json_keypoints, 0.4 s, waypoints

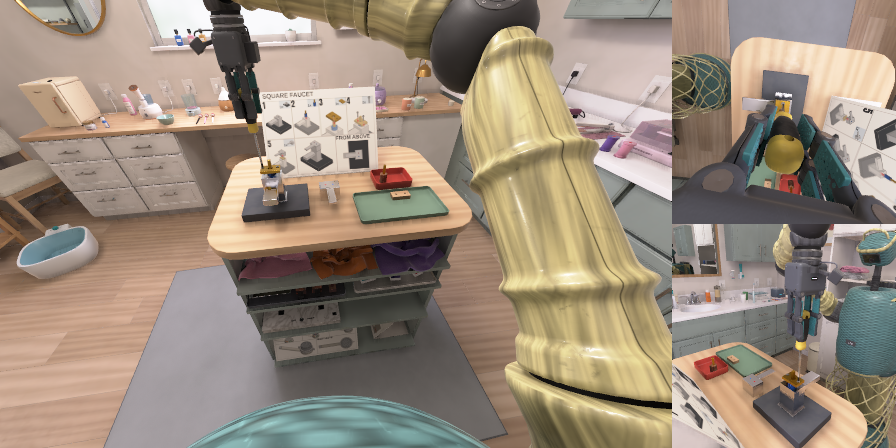R 771 160 297, -1 1 -100, 100 -8 -1, 31. Base. Camera 131 -34 462, 76 -2 -65, -4 -100 -2
{"arm": {"points": [772.3, 158.6, 417.2, 746.2, 161.6, 297.4, 796.6, 157.5, 297.0]}, "base": [0.0, 0.0, 0.000]}

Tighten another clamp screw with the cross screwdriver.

{"arm": {"points": [773.0, 157.8, 414.9, 761.0, 174.4, 294.9, 784.2, 140.7, 294.9]}, "base": [0.1, 0.2, 0.000]}
